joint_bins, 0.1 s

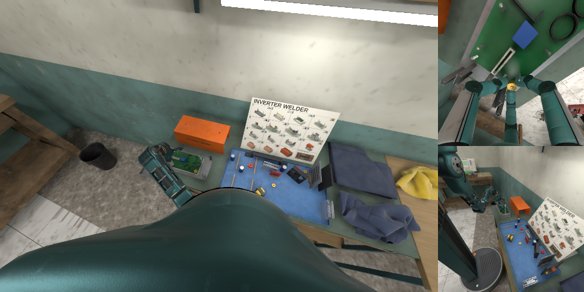R joints -55 18 92 -30 -77 -127, 394 360 40, 7 14 -99, -100 -5 -7, 17, tips 0 -16 151, 15 9 152, -15 9 152. Torso joints 703. Base. Camera 98 12 764, 53 10 -84, 19 -98 0

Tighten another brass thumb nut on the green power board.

123 133 120 112 115 155 0 128 129 128 127 128 127 129 127 127 128 128 128 128
